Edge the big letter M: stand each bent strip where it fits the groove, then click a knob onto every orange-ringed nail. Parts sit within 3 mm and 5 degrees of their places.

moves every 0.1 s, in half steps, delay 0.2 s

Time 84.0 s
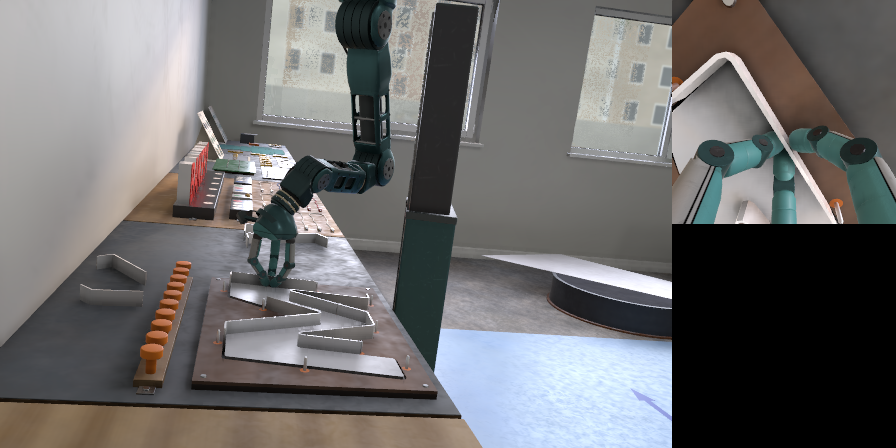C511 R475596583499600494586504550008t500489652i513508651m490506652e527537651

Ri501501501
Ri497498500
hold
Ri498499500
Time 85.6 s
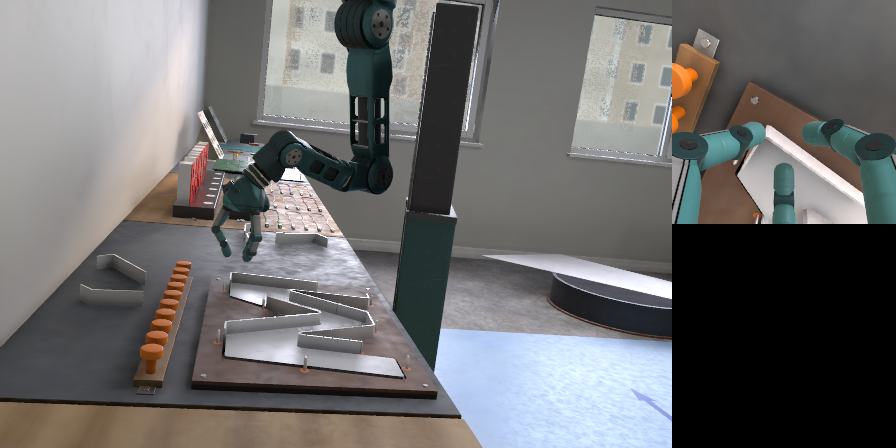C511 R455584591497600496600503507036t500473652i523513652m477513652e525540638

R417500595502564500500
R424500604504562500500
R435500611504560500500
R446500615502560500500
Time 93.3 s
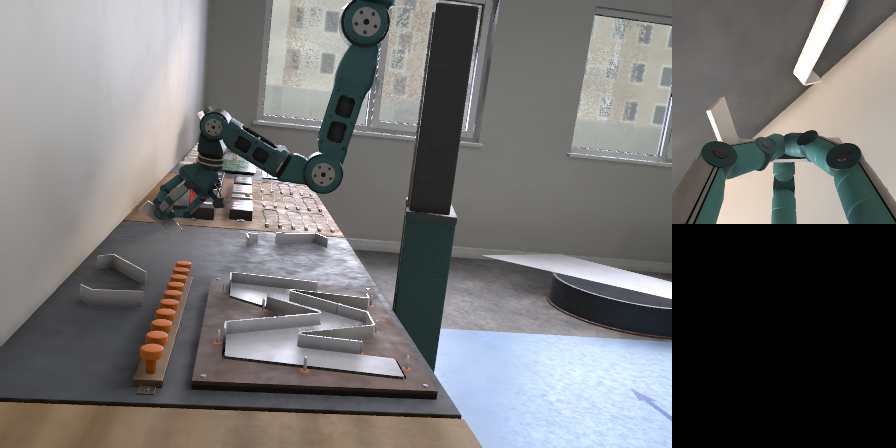C511 R407573615432571483437431464000t500494651i505503652m491505652e497541625

R572502398471524493500
R581504405471522490500
R590506414472522485500
R598508426476524483500
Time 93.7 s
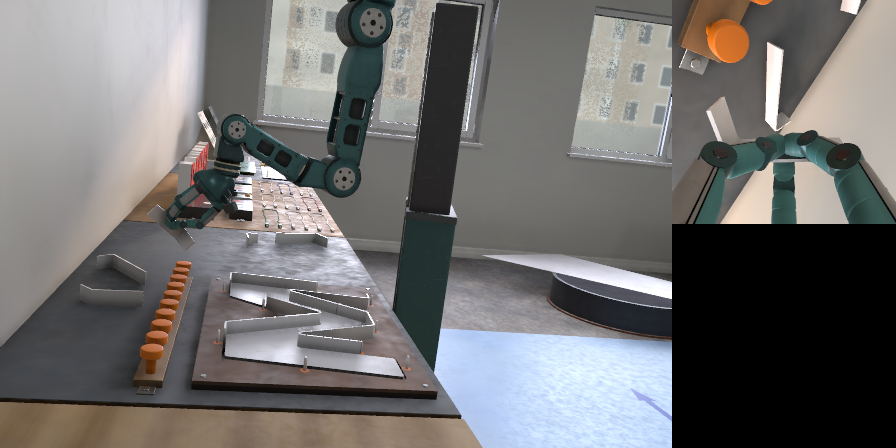C511 R421573592431570481430429491000t500494651i505503652m491505652e506542624

R605510435477524479500
R610512446479522474500
R615512456480522472500
R619514467484522470500
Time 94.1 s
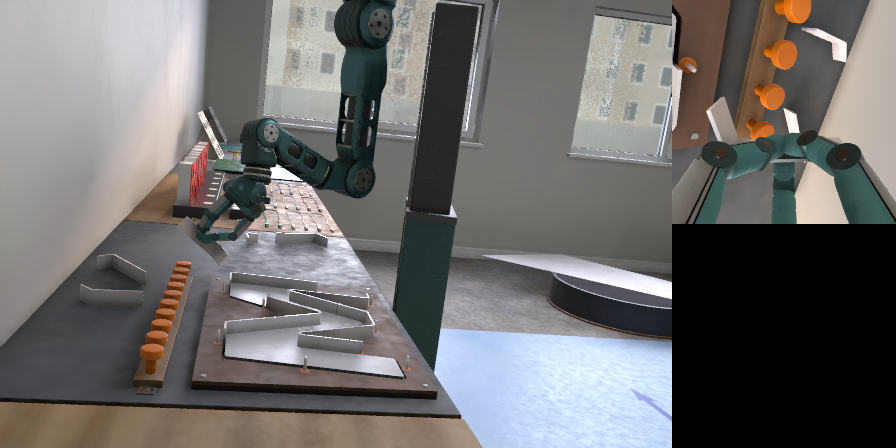C511 R443575576437576481422439516000t500494651i505503652m491505652e514542628

R622514479488522465500
R624514491493522463500
R625514501497520462500
R625514513501518462500
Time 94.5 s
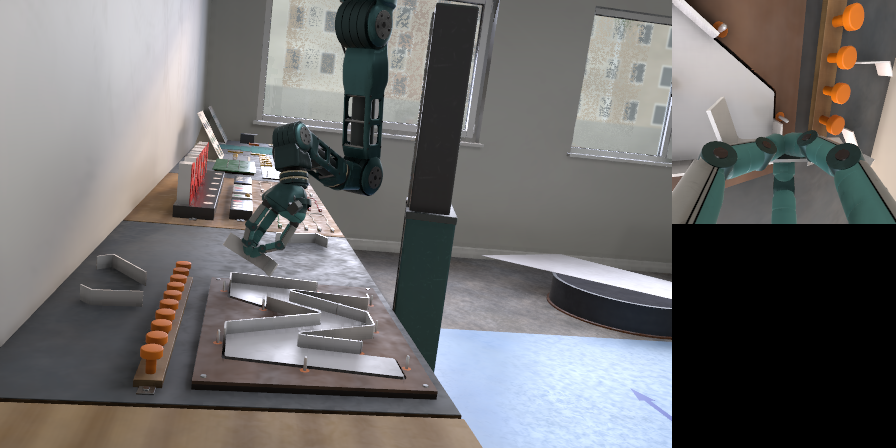C511 R469578570453587483415461535000t500494651i505503652m491505652e519541636

R622514525507518461500
R617512536511518460500
R608512541514516464500
R585514536512512470500
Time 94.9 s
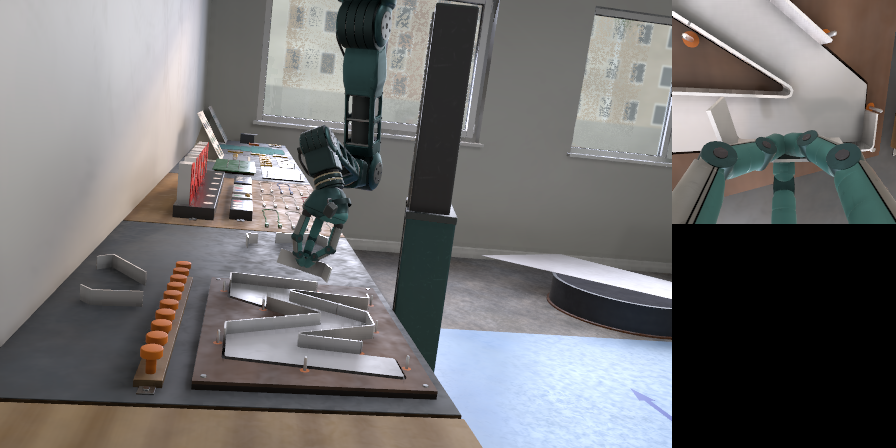C511 R497581574477597491413483546000t500494651i505503652m491505652e520539645

R560520529511508478500
R534524518506506487500
R515522506
R504512501
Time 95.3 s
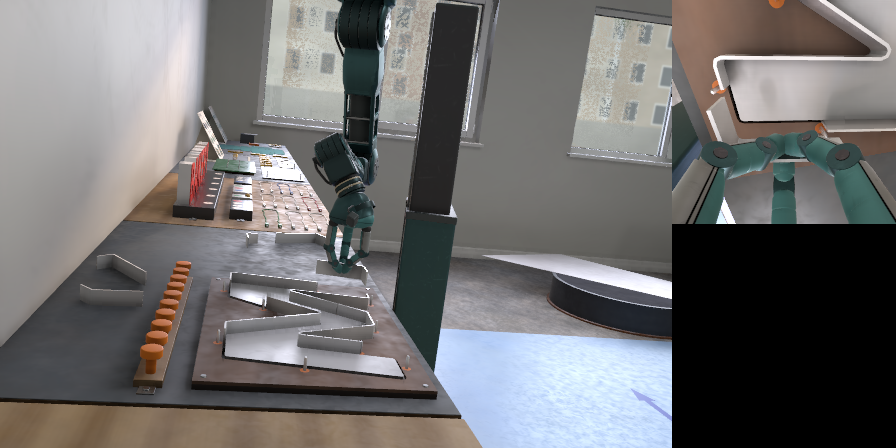C511 R514585582495600501415495552000t500494651i505503652m491505652e518537652

R500504500500500498500
hold
hold
R498502500
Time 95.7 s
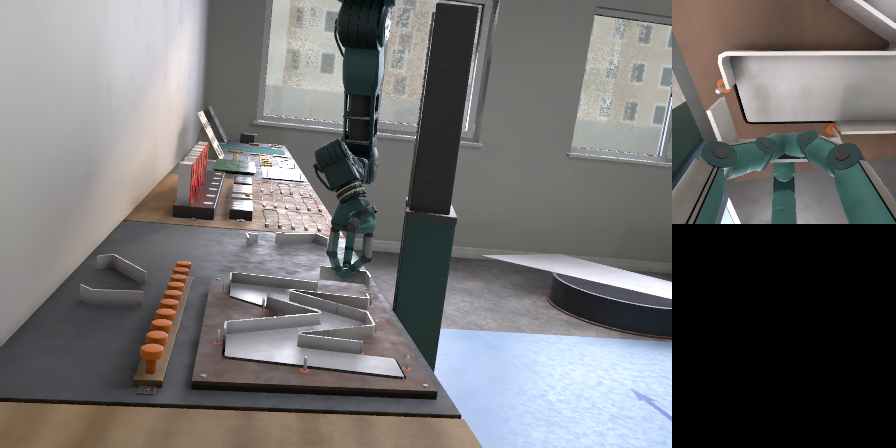C511 R515587582497600502415496553000t500494651i505503652m491505652e518537654

R498506498
R498514498
R500520498500498502500
R500526498
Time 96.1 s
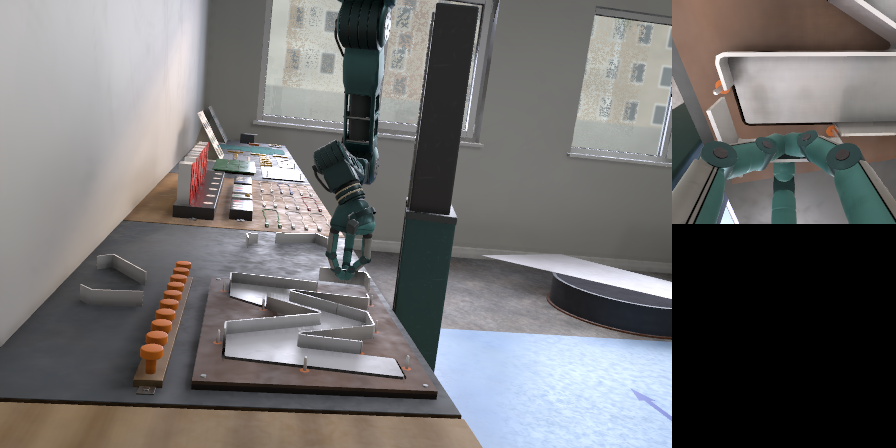C511 R515588582497600502415497553000t500494651i505503652m491505652e519537654

R498526498500500500500
R498520498
R500512500
R498506498
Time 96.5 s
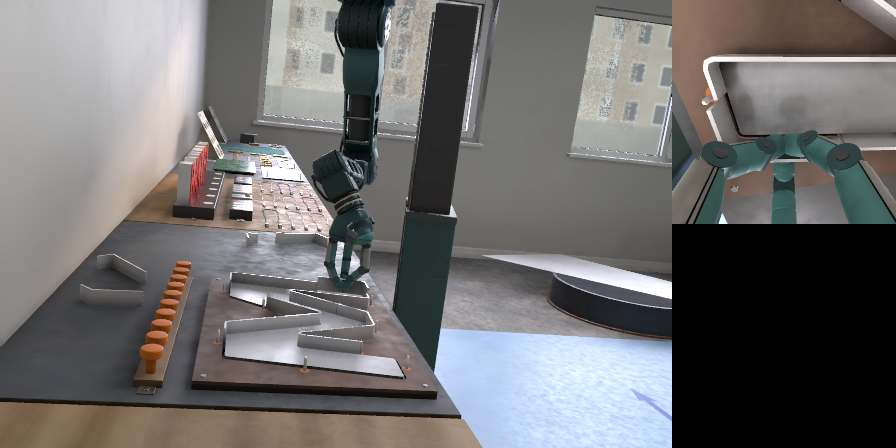C511 R514594581496600502415496552000t500494651i505503652m491505652e518537653

R496502497
R498502496
hold
R500504498
